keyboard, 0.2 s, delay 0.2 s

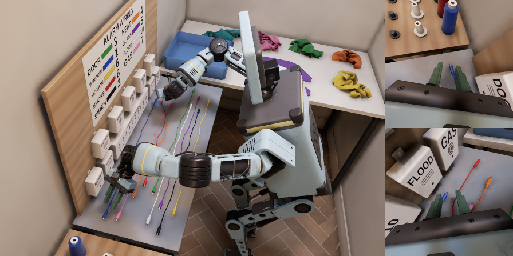R -76 1103 1425, -34 66 67, 89 0 45, 33. L -223 1085 701, -39 76 -52, -80 0 60, 30. Base. Camera 1975, 6 69 72, 100 -9 0

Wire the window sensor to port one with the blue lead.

R> a10 f19 w2
